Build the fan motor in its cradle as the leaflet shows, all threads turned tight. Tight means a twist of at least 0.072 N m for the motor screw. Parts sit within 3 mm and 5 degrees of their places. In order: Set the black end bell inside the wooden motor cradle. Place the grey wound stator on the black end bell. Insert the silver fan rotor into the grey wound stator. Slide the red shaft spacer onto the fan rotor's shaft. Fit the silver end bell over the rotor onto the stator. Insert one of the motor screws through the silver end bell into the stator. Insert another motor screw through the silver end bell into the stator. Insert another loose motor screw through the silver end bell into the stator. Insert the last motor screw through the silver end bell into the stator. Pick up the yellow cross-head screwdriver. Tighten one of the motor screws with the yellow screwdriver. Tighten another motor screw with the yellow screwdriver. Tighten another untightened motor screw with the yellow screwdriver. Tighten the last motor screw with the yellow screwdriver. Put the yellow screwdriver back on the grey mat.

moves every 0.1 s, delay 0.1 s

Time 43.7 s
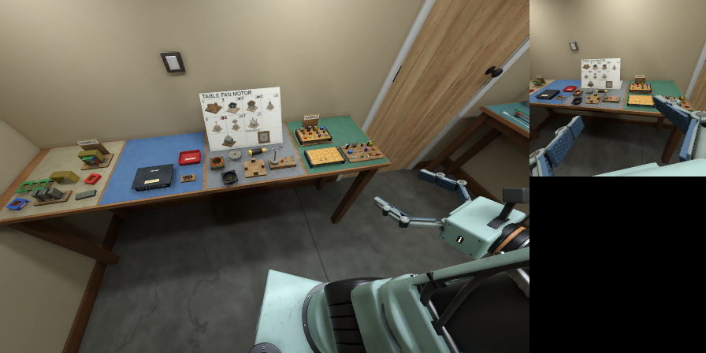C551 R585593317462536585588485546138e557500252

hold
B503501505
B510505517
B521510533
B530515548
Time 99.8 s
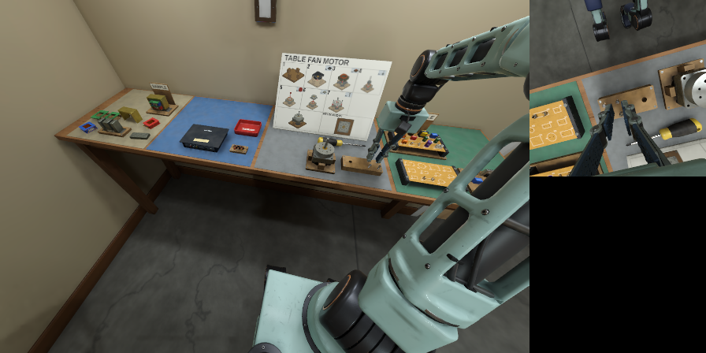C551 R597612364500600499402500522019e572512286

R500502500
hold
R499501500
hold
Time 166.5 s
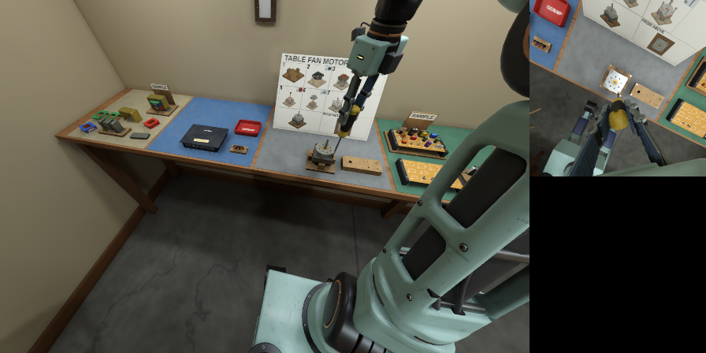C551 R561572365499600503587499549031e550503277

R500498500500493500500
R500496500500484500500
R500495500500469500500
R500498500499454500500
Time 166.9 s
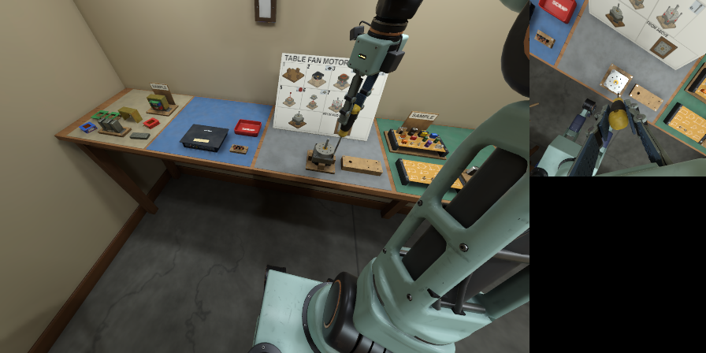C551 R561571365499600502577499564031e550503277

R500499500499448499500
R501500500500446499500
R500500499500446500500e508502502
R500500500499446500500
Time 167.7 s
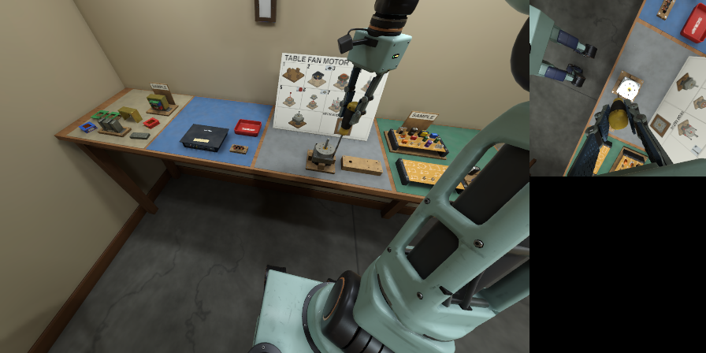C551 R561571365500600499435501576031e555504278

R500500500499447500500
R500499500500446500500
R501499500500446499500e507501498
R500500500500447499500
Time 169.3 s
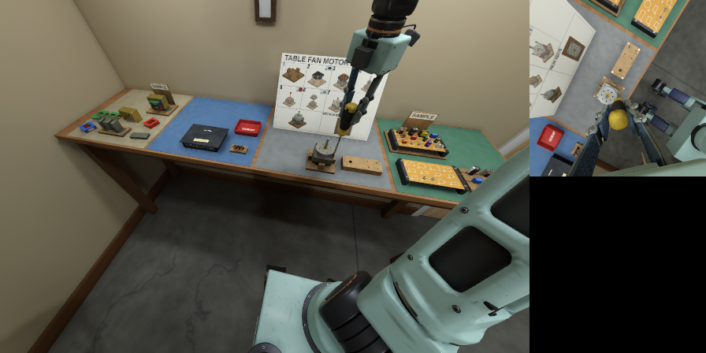C551 R561571365502600503566500425031e566506276

R499504500500498500500
R500504500500503500500
R500503500500523500500
R500503500500544500500
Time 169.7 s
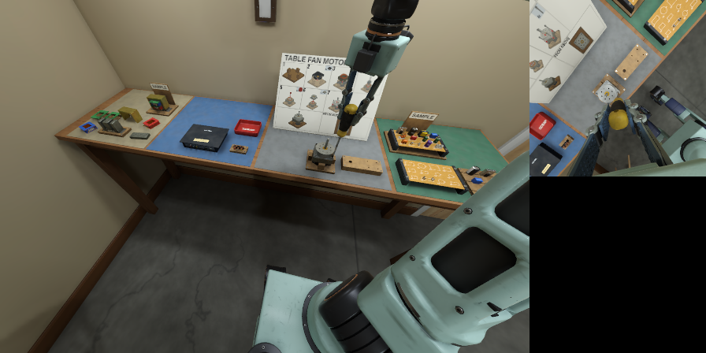C551 R561572365502600503565501424031e566506276

R500503500500554500500
R500502500500556500500
R500502500500556500500e493499503
R500502500500556500500
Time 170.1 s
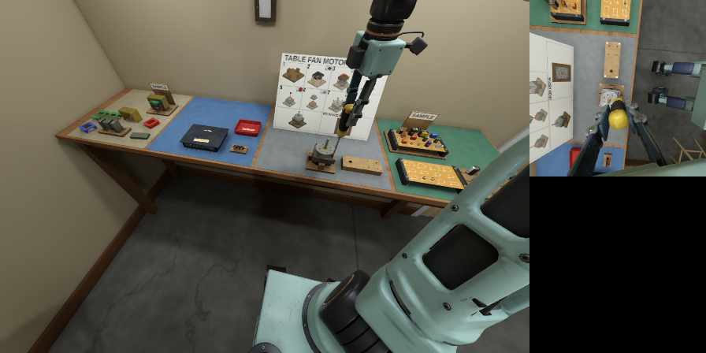C551 R561572365503600501492502400031e561505277

R500502500501556500500
R500502500500556500500
R500502501500556500500
R500502500500556500500
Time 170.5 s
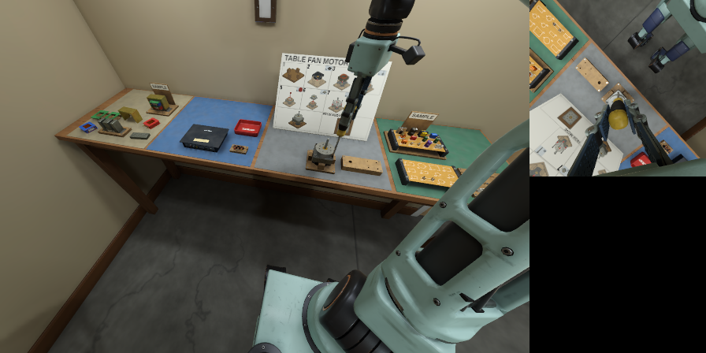C551 R561572365503600499422502438031e558505278

R500502500501557500500
R500502500501556500500
R501502501500555500500e498500501
R501502501500555500500
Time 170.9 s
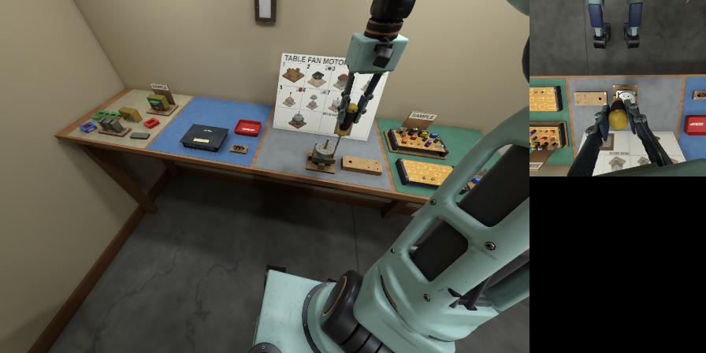C551 R561572365501600499401501516031e556504279

R501502500500556500500
R500502500500556499500
R500502500500556499500
R500502500500557500500
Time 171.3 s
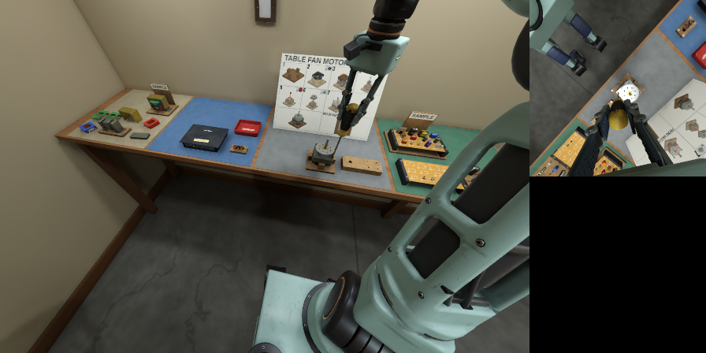C551 R561572365499600499445501583031e554504279

R501502500500556500500
R500502500500556500500
R500502500500556500500
R500502500500556500500
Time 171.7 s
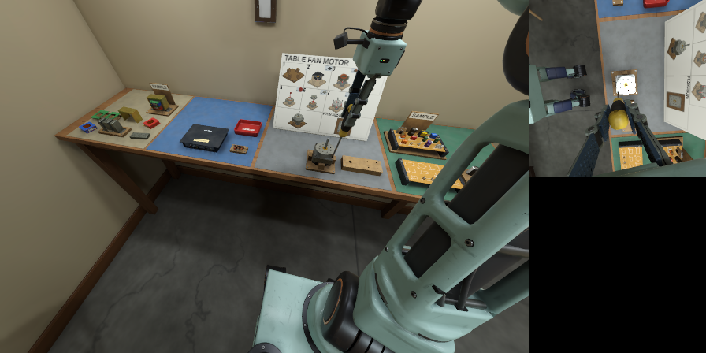C551 R561572365498600501524500597031e551503277

R500502500500556500500e498499497
R500502500500552500500
R500502500500534500500
R500502500500513500500
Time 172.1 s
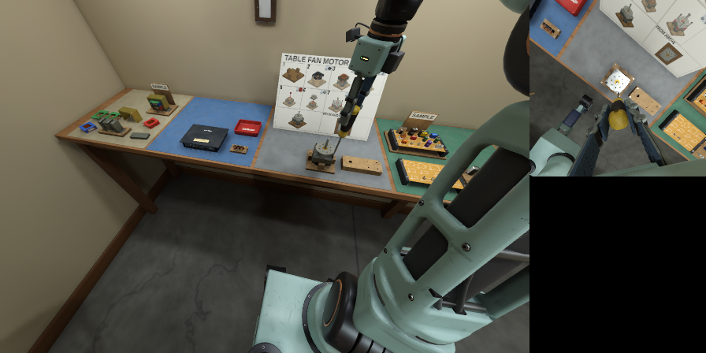C551 R561572365499600503584499554031e550503276

hold
hold
R500498500500494500500
R500496500500484500500
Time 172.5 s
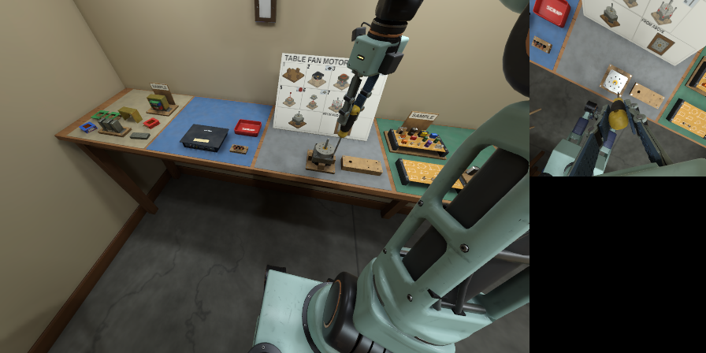C551 R561572365499600503586499551031e550503276

R500495500499468500500
R500498500499454499500
R501500501500448500500
R500500500500447500500
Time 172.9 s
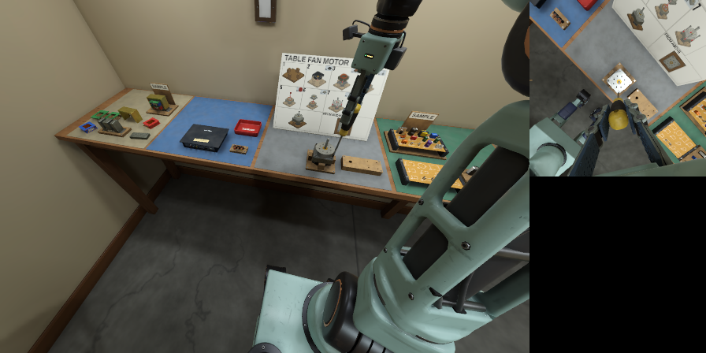C551 R561571365499600501548499588031e552503277

R500500500499447500500
R500499499499446499500
R500499500500446500500
R500500500500447500500e508502501
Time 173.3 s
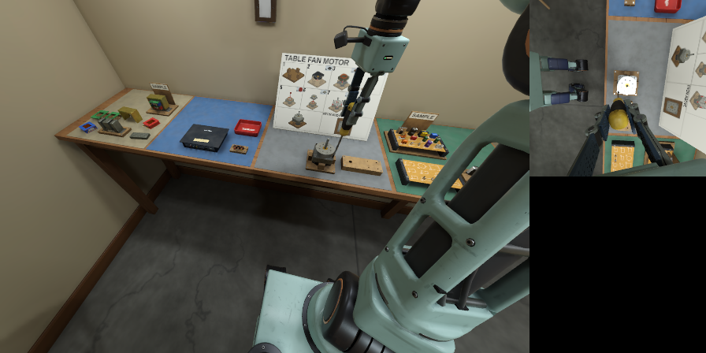C551 R561571365499600499471501596031e553504278

R501500500499446500500
R501500500499447500500
R499500500500447500500
R499500500500446500500
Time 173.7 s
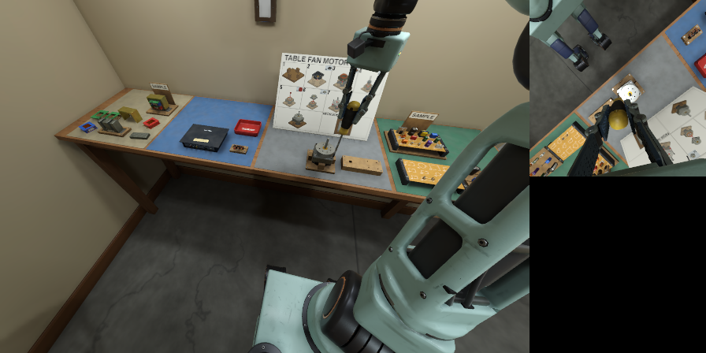C551 R561571365501600498411502546031e556504279

R500500499499446500500
R501500500499447499500
R500500500500446500500
R500500500500446500500e507500497
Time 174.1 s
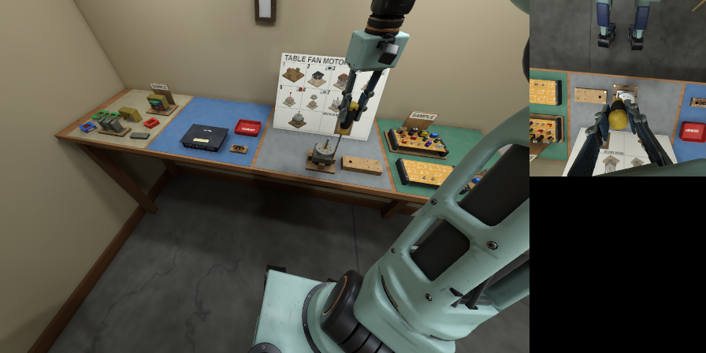C551 R561571365503600499406503467031e557504278

R500500500500446500500
R500500500500446500500
R500499500499447500500
R500499500499447499500
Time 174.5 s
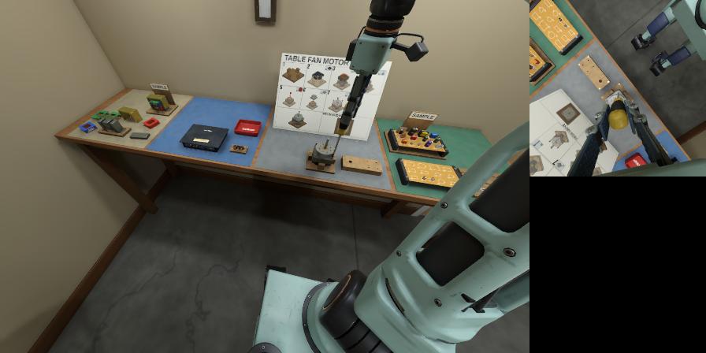C551 R561571365503600501459502409031e560505277

R500500500500447500500e509501497
R499500500500446500500
R501500500500446500500
R500500500500450500500
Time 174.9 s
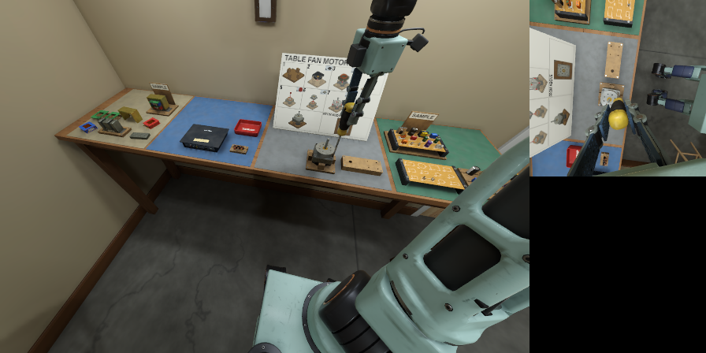C551 R561571365503600503537501407031e564505276

R500501500500468500500
R500503500
R500504500
R500504500500504500500
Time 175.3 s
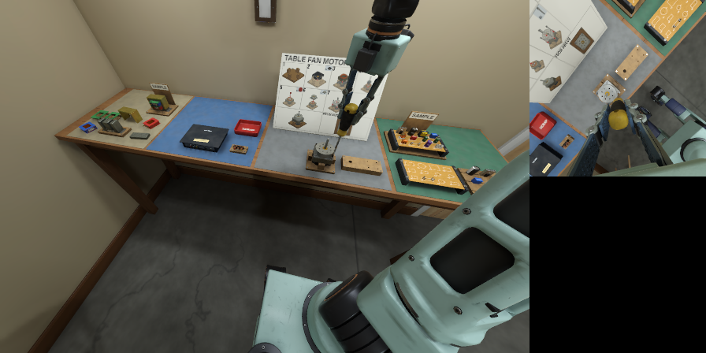C551 R561572365502600503569501427031e566506275

R500503500500523500500
R500503500500543500500
R500503500500554500500
R500502500500556500500e493499503
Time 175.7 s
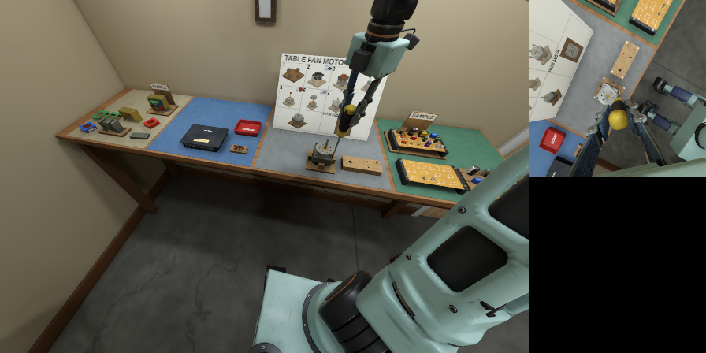C551 R561572365503600503533501406031e562505276

R500502501500556500500
R500502501500556500500
R500502500501555500500
R500502500501556500500
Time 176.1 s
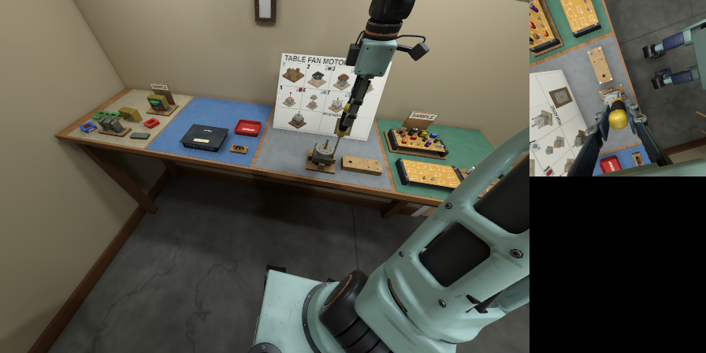C551 R561572365503600500452502412031e559505277

R500502500501556500500
R500502501500556500500
R500502501500556500500
R501502501500556500500
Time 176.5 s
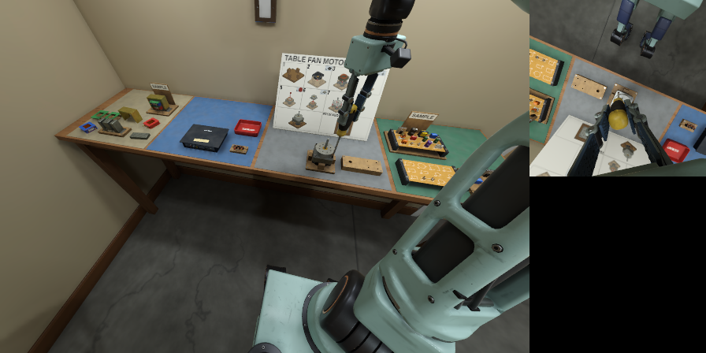C551 R561572365502600499403502475031e557505279

R500502500501556499500
R500502500501556499500e497499499
R501502500500556500500
R502502500500556500500
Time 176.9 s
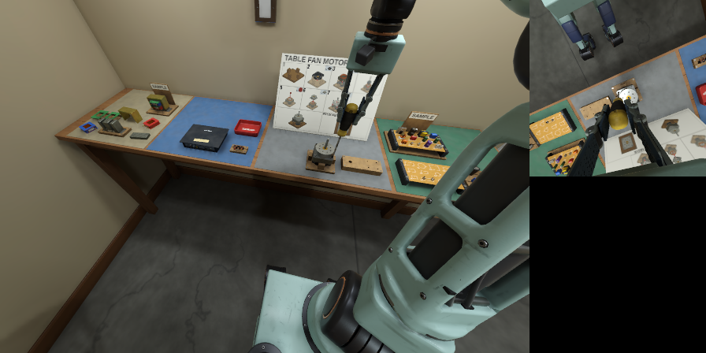C551 R560572365501600498416501554031e556504279

R500502500500556500500
R500502500500556499500
R500502500500556499500
R500502500500556500500
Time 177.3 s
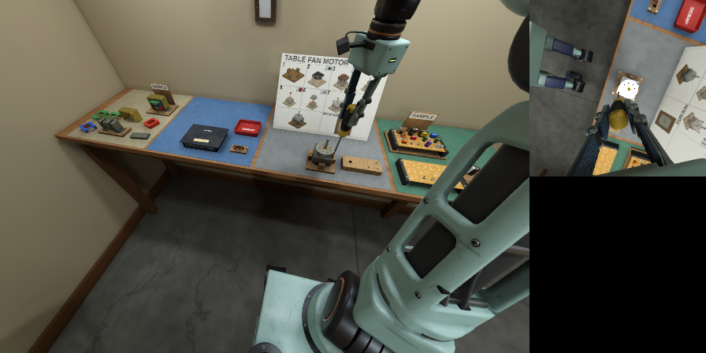C551 R561572365499600500483500599031e553504278

R500502500500556500500
R500502500500555500500
R500502500500556500500
R500502500500552500500
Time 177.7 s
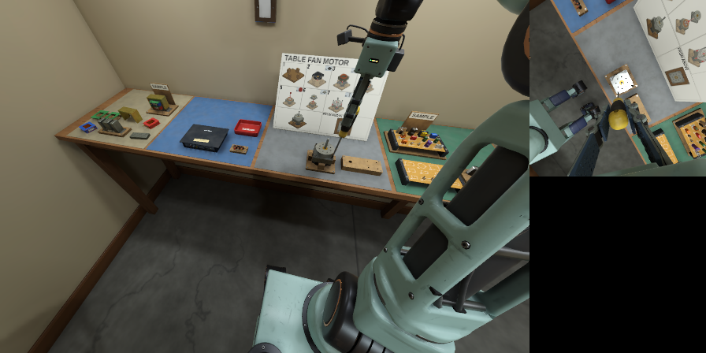C551 R561572365499600502561499579031e550503277

R500502500500533500500
R500502500500512500500
R500502500500503500500
hold
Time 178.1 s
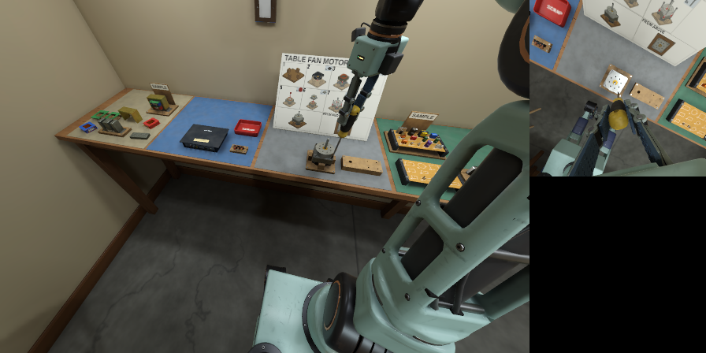C551 R561572365499600503587499550031e549503276

hold
R500499501500493500500
R500496500499484500500
R500495500500469500500
